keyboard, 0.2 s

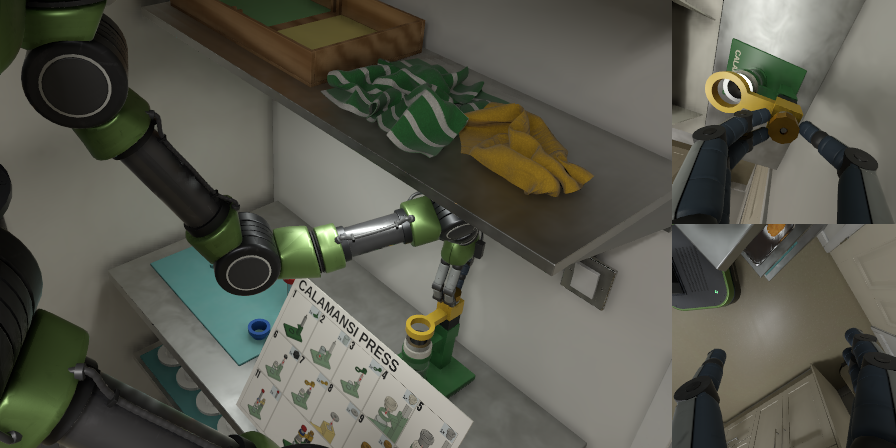R 243 974 394, 0 100 0, 100 0 7, 126, tips 0 -75 146, 12 74 147, -12 74 147. L 255 874 982, 0 100 0, 56 1 83, 31, tips 0 25 145, 12 -23 147, -12 -23 147. Base. Camera 1088, 2 59 80, 100 -4 0

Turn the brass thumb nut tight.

L> q21 z4 thumb 0 1 0
